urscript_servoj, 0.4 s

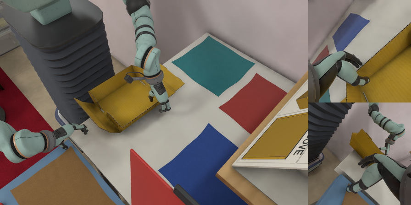R joints 47 60 -72 74 -59 61 64, 442 -257 26, -1 19 -98, 2 98 19, 66, tips 12 0 105, 18 78 106, 3 78 105. L joints 49 6 -34 63 44 -94 69, 550 35 42, -25 1 -97, -97 0 25, 39, tips 13 -15 104, 18 -66 105, 4 -68 105. Torso joints 313. Base. Camera 915 -333 780, -42 41 -81, 71 71 -1
servoj([0.8280, 1.0533, -1.2552, 1.2981, -1.0331, 1.0597, 1.1253]) # right
rq_move(47) # right
set_thumb([0.012, 0.000, 0.105]) # right
set_index([0.018, 0.078, 0.106]) # right
set_middle([0.003, 0.078, 0.105]) # right
servoj([0.8496, 0.1120, -0.5870, 1.1036, 0.7711, -1.6355, 1.1982]) # left
rq_move(130) # left
set_thumb([0.013, -0.015, 0.104]) # left
set_index([0.018, -0.066, 0.105]) # left
set_middle([0.004, -0.068, 0.105]) # left
set_torso([0.313])
set_base([0.000, 0.000, 0.0000])

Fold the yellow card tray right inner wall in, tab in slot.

set_index([0.018, 0.078, 0.105]) # right
set_middle([0.003, 0.079, 0.105]) # right
servoj([0.8405, 0.1114, -0.5847, 1.1190, 0.7680, -1.6519, 1.2158]) # left
rq_move(171) # left
set_thumb([0.013, -0.026, 0.103]) # left
set_index([0.018, -0.057, 0.104]) # left
set_middle([0.004, -0.061, 0.105]) # left
